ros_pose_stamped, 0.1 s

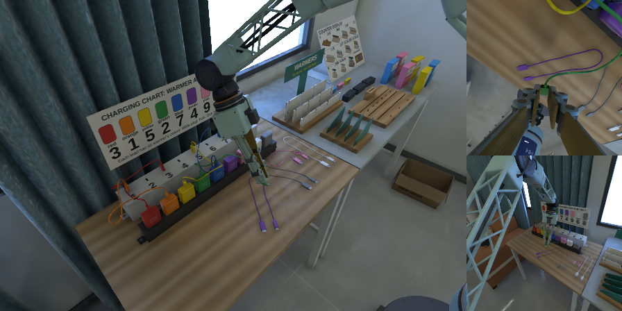R 745 251 137, -46 -7 -89, 46 -87 -17, 16. Camera 370 715 744, 55 -51 -66, -69 -72 -2
pose: {position: {x: 0.7451, y: 0.2509, z: 0.1370}, orientation: {x: -0.938, y: -0.252, z: 0.238, w: 0.025}}
gripper: {position: 0.0157}

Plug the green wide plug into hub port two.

pose: {position: {x: 0.7680, y: 0.2652, z: 0.1800}, orientation: {x: -0.933, y: -0.308, z: 0.177, w: 0.060}}
gripper: {position: 0.0089}
